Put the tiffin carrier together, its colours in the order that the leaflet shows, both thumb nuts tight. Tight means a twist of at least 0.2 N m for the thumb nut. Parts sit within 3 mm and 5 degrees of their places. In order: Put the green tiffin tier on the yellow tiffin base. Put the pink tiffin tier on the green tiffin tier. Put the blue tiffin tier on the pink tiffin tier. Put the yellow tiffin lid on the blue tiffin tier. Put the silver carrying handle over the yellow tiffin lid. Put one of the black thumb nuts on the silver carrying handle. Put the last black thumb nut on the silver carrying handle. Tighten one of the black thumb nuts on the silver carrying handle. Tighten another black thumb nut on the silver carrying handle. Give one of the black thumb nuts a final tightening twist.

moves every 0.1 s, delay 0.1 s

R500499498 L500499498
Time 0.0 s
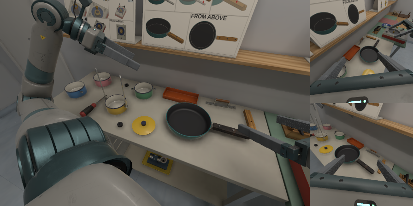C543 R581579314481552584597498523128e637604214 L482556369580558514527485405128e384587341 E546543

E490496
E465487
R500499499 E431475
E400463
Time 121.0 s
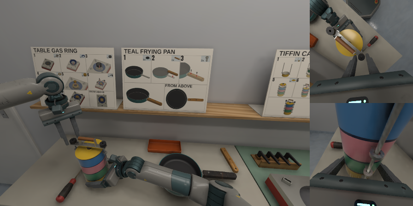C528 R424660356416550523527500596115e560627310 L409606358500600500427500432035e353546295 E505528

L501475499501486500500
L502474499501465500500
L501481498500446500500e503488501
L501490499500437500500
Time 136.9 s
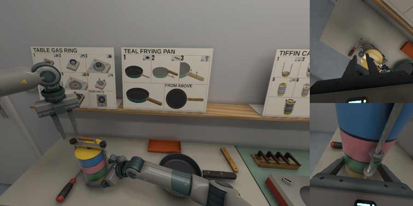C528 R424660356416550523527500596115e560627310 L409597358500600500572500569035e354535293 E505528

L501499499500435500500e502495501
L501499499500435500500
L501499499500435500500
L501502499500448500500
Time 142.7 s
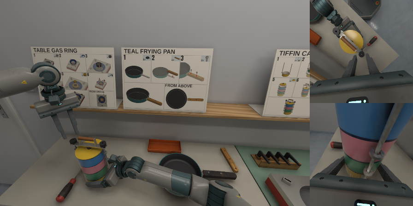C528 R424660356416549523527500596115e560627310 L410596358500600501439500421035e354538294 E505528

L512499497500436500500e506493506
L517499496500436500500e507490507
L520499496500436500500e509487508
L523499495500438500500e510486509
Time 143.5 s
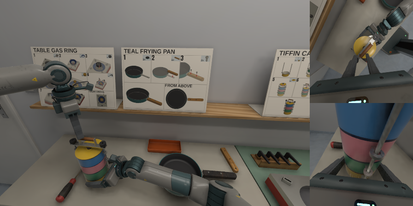C528 R424660356416549523527500596115e560627310 L422595356500600500577500436035e360530299 E505528

L529499494500440500500e515488513
L529499495500439500500e516487513
L528499495500438499500e516487512
L527499495500437500500e516486511
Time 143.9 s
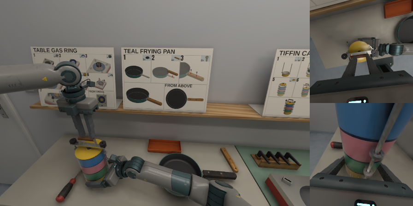C528 R424660356416549523527500596115e560627310 L431596355500600500600500495035e364526303 E505528

L525498495501436500500e516485510
L523498495500436500500e516485509
L520499496500435500500e514485507
L516499496500434500500e513486505
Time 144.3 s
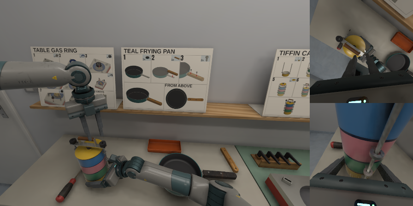C528 R424660356416549523527500596115e560627310 L440596353500600500574500567035e370521306 E505528

L512500497500434500500e511486503
L508502497500439500500
L504508499501458500500
L502515499
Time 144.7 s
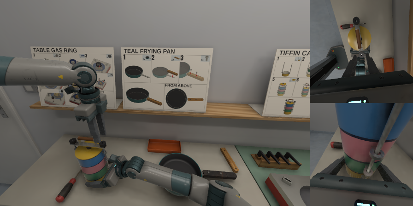C528 R423660356416549523527500596115e559627310 L444596353500600500497500600035e374515307 E505528

L501520499
L501521499
L501516498
L501509498
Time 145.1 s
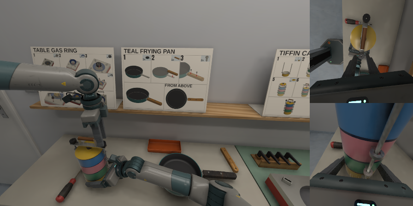C528 R424660356416549523527500596115e560627310 L444602353500600500486500599035e374517308 E505528

L501503498
hold
hold
L501499499500500500465
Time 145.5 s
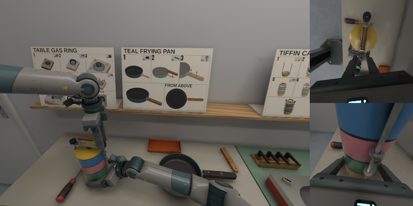C528 R424660356416549523527500596115e560627310 L444605352500600500487500599035e374519309 E505528

hold
hold
hold
L501499499500505500500
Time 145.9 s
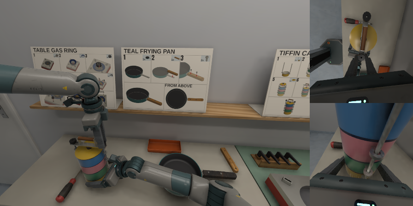C528 R424660356416549523526500596115e560627310 L444605353500600500487500599025e374519309 E505528

L501499499500525500500
L501499499500547500500e498509503
L501499499500562500500
L501499498500567500500e498510503
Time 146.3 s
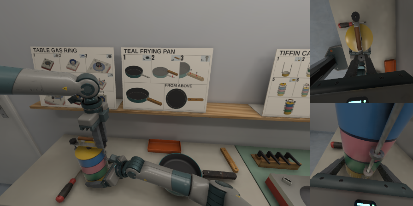C528 R424660356416549523526500596115e560627310 L444605353500600500522500598025e373520309 E505528

L501499498500568500500
L501499499500569500500
L501499499500569500500e499511504
L501499499500568500500
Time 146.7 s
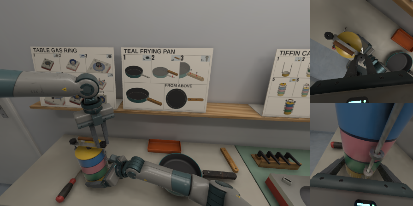C528 R424660356416549523526500596115e560627310 L444605352500600500587500549025e372524310 E505528

L501499499500568501500
L501499499500568501500e500510504
L501499499500568501500
L501499499500568500500e500508503
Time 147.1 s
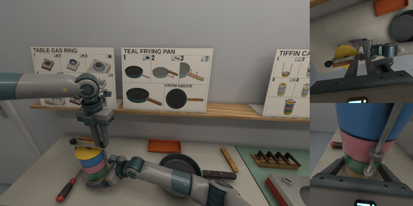C528 R424660356416549523526500596115e560627310 L444605353500600500591500458025e371528311 E505528

L501499499500568500500
L501499499500569500500
L501499499500569500500e500508503
L501499499500569500500
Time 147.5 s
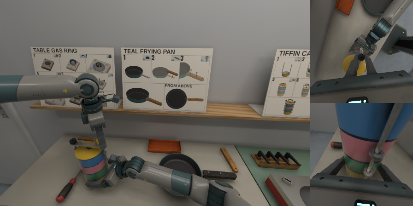C528 R424660356416549523526500596115e560627310 L444605353500600500540500408025e371531311 E505528

L501499499501568500500
L501499498501568500500e500508502
L501499499500568500500
L501499499500568500500
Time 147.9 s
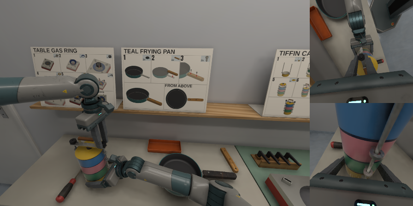C528 R424660356416549523526500596115e560627310 L444605352500600500458500409025e370533312 E505528

L501499499500568500500e499508502
L501499498500568500500
L501499498500569500500
L501499498500569500500e500507502
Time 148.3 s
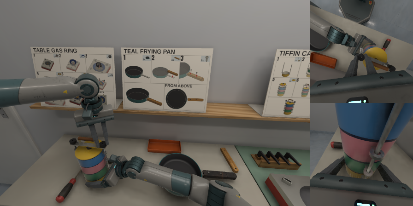C528 R424660356416549523526500596115e560627310 L444605353500600500405500470025e370536312 E505528

L501499499500568500500
L501499499500568500500
L501499499500568500500e501505502
L501499499500563500500
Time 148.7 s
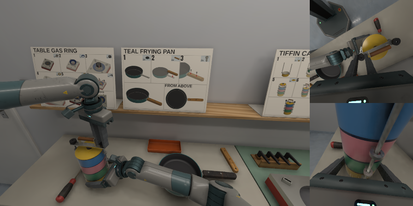C528 R424660356416549523527500596115e560627310 L444605353500600500414500551025e370538313 E505528

L501499499500543500500
hold
L501499499500506500500
hold
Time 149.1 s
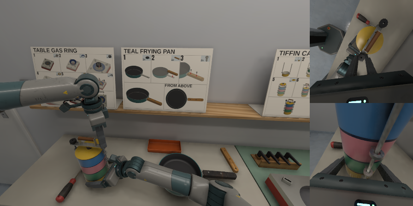C528 R424660356416549523526500596115e560627310 L444605353500600500448500585025e370539313 E505528

hold
L501499498500500500514
L501499498500500500510
hold
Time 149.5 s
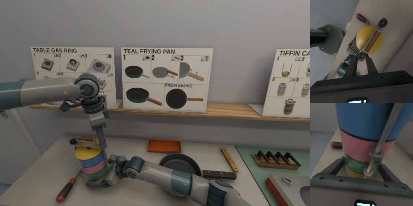C528 R424660356416549523526500596115e560627310 L444605353500600500448500585040e370539313 E505528

L501499499
L501497499
L501488499
L501478499500495500500
L501474499501474500500
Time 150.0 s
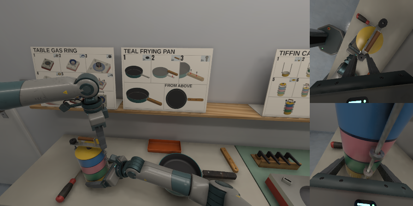C528 R424660356416549523526500596115e560627310 L444603352500600500448500585035e370538313 E505528

L501477499500452500500e503484498
L501485499500438500500e503485498
L501493499500433500500e503488499
L501498498500432500500e502492499
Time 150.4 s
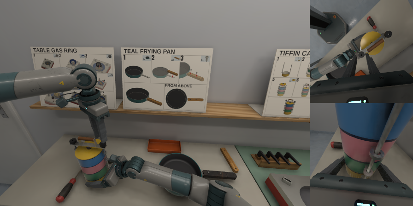C528 R424660356416549523526500596115e560627310 L444597353500600500415500553035e370534312 E505528

L501499499500432500500
L501499499500432500500
L501498499500432500500e502492499
L501498499500432500500
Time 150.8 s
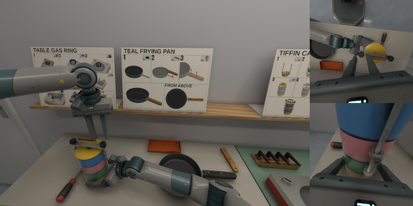C528 R424660356416549523526500596115e560627310 L444596353500600500407500463035e371530311 E505528

L501499498500432500500e502490498
L501499498500432500500
L501499499501432500500
L501499499501432500500e502491498
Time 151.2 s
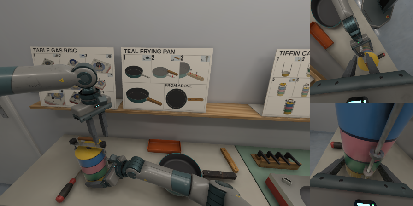C528 R424660356416549523526500596115e560627310 L444596352500600500465500406035e371527310 E505528

L501499499501432500500
L501499499500432500500e503489498
L501499499500432500500
L501498499500432500500e503489498
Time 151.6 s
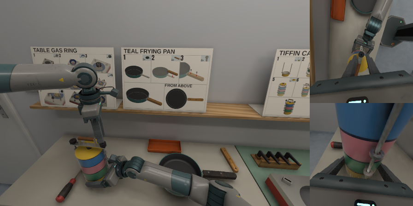C528 R424660356416549523526500596115e560627310 L444596353500600500537500407035e372524310 E505528

L501498499501432500500
L501499498501431500500e503488497
L501499498501432500500
L501499499500432500500
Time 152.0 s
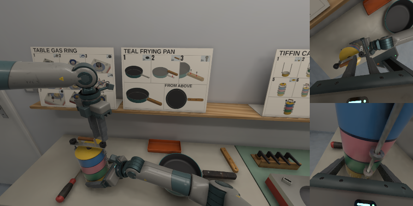C528 R424660356416549523526500596115e560627310 L444596353500600500594500465035e372520308 E505528

L501499499500432500500e505488498
L501499499500432500500
L501499499500432500500
L501498499500432500500e506486497
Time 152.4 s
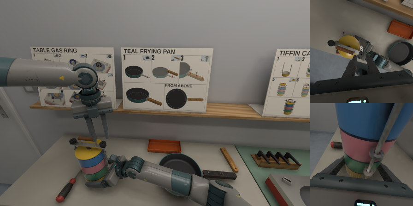C528 R424660356416549523526500596115e560627310 L444596353500600500583500555035e374515307 E505528

L501499499500432500500
L501498499501432500500
L501500499501437500500e508486498
L501506498500457500500
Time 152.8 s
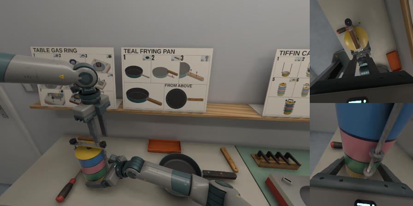C528 R424660356416549523526500596115e560627310 L444596353500600500525500597035e376511306 E505528

L501513498
L500520498
L501522499500499500500
L501517499
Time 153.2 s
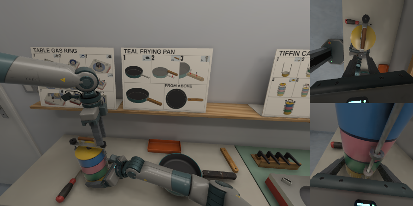C528 R424660356416549523526500596115e560627310 L444602353500600500487500599035e377511307 E505528

L501510499
L501503499
hold
hold
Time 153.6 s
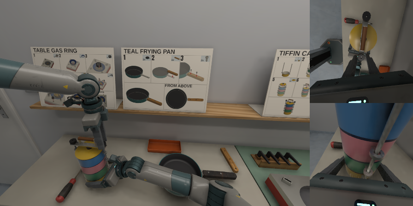C528 R424660356416549523526500596115e560627310 L444606353500600500487500599035e377512308 E505528

L501499499500500500465
hold
hold
hold
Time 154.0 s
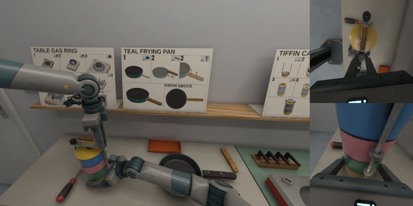C528 R424660356416549523526500596115e560627310 L444606353500600500487500599025e377512308 E505528

L501499499500506500500
L501499499500526500500
L501499499500548500500e492521505
L501499499500562500500
L501499499500567500500
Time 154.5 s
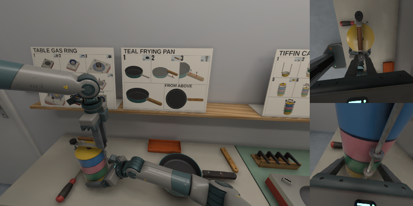C528 R424660356416549523526500596115e560627310 L444605353500600500523500597025e375517309 E505528

L501499499500568500500
L501499499501568500500
L501499499501568500500e497512503
L501499499500568500500
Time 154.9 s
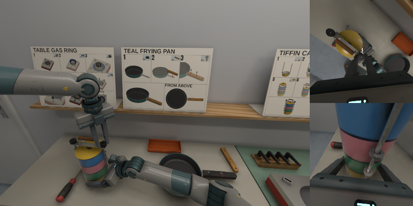C528 R424659356416549523526500596115e560626310 L444605353500600500582500557025e373521310 E505528

L501499499500568500500
L501499499500568500500e498510503
L501499499500568500500
L501499499500568500500
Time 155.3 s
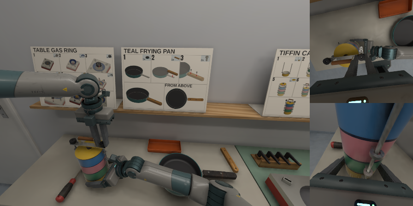C528 R424660356416549523526500596115e560626310 L444605353500600500595500468025e372526310 E505528

L501499499500568500500e498510503
L501499499500568500500
L501499499500568500500
L501499499500568500500e499508502
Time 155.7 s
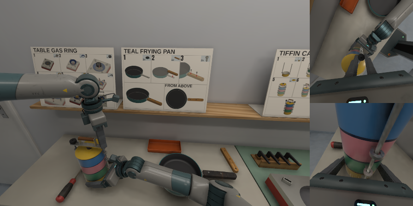C528 R424660356416549523526500596115e560627310 L444606353500600500549500413025e371528311 E505528

L501499499500569500500
L501499499500569500500
L501499499500568500500e500509503
L501499499500568500500
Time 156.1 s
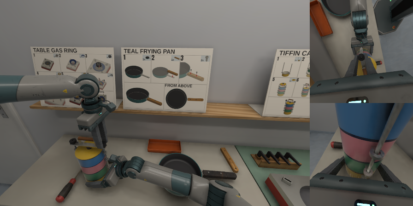C528 R424660356416549523526500596115e560627310 L444606353500600500467500406025e370531311 E505528

L501499499500568500500
L501499499500568500500e500507502
L501499499500568500500
L501499499500568500500
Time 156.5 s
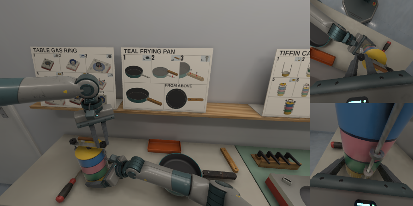C528 R424660356416549523526500596115e560627310 L444606353500600500408500461025e370534312 E505528

L501499499500569500500e501507503
L501499499500568500500
L501499499500568500500
L501499499500563500500e500506502
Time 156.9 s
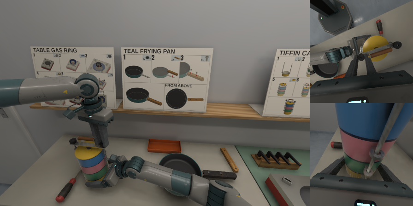C528 R424660356416549523526500596115e560626310 L444606353500600500409500542025e370536312 E505528

L501499499500543500500
hold
L501499499501506500500
hold
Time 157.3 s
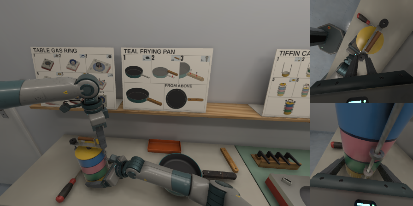C528 R424660356416549523526500596115e560627310 L444606353500600500447500585025e370538313 E505528

hold
L501499499500500500515
L501499499500500500510
hold
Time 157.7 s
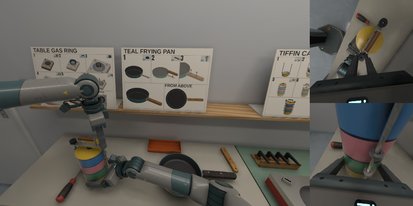C528 R424660356416549523526500596115e560627310 L444606353500600500448500586040e370538313 E505528

hold
L501496498
L501487498
L501478499500494500500
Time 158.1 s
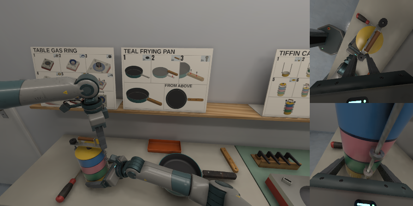C528 R424660356416549523526500596115e560627310 L444605352500600500448500586035e370537312 E505528

L501474499500474500500
L501478499500452501500e503484498
L501485499500438501500e503485498
L501493499500433500500e503487498
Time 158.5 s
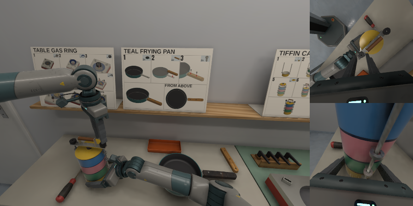C528 R424660356416549523526500596115e560627310 L444597353500600500415500553035e370532312 E505528

L501497499500432500500
L501499499500432500500
L501499498500432500500e502493499
L501499498500431500500
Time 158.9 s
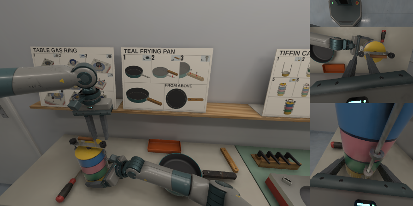C528 R424660356416549523526500596115e560627310 L444596353500600500401500483035e371530311 E505528

L501499498501431500500
L501499499500431500500e501491498
L501499499500432500500
L501498499500432500500
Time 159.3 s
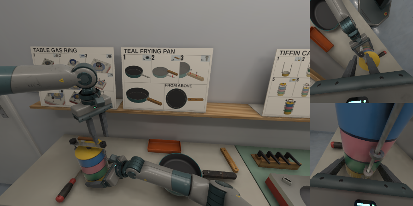C528 R424660356416549523526500596115e560627310 L444597353500600500457500410035e371526310 E505528

L501499499501432500500e503490498
L501499499501432500500
L501499499501432500500e503488497
L501499498500432500500
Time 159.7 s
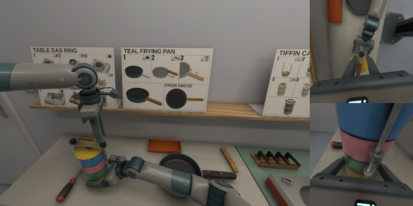C528 R424660356416549523526500596115e560627310 L444597353500600500538500407035e372522309 E505528

L501499498500431500500e504488498
L501498499500431500500
L501498499501431500500
L501499499501432500500e504488497
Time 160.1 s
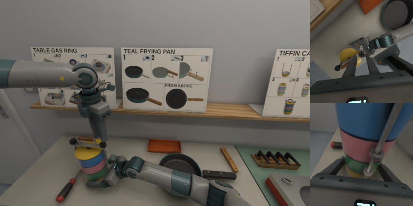C528 R424660356416549523526500596115e560627310 L444597353500600500594500467035e373518308 E505528

L501499498500432500500
L501499499500432500500e506485497
L501499499500432500500
L501499499501432500500
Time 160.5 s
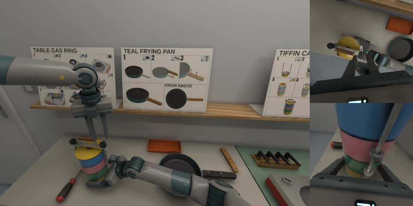C528 R424660356416549523526500596115e560627310 L444597353500600500588500548035e375513307 E505528

L501499498500432500500e508485497
L501498499500431500500
L501498499500431500500
L501500499500437500500
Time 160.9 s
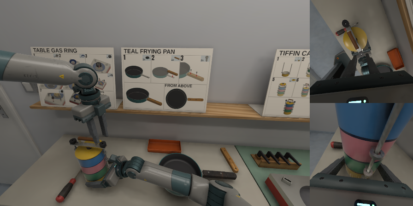C528 R424660356416549523526500596115e560627310 L444597353500600500523500597035e377507305 E505528

L500506499500457500500e504499503
L500514498e499512508
L501520498e498517510
L501522499e499516510
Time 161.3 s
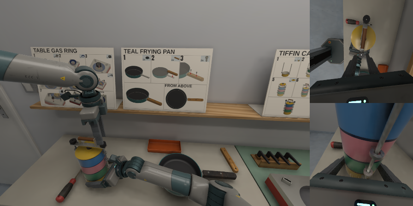C528 R424660356416549523526500596115e560627310 L444601353500600500485500599035e377509306 E505528

L501516499
L501509499
hold
hold
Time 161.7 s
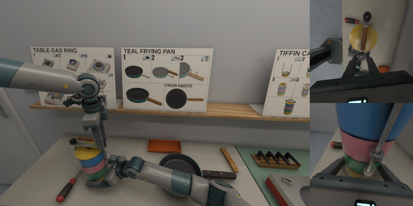C528 R424660356416549523526500596115e560627310 L444605353500600500485500599035e377511307 E505528

hold
L501499499500500500465
hold
hold
hold
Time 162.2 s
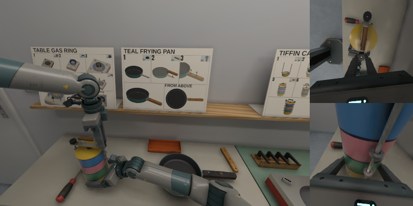C528 R424660356416549523526500596115e560627310 L444606353500600500485500599026e377511308 E505528

L501499499500505501500
L501499498500525501500e496511504
L501499498500548500500e491524506
L501499498500563500500
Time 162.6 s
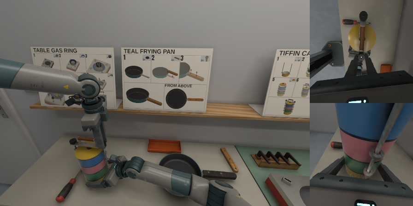C528 R424660356416549523526500596115e560627310 L444606353500600500502500600026e377512308 E505528

L501499498500567500500
L501499498500568500500
L501499499500568500500e496514504
L501499499500568500500
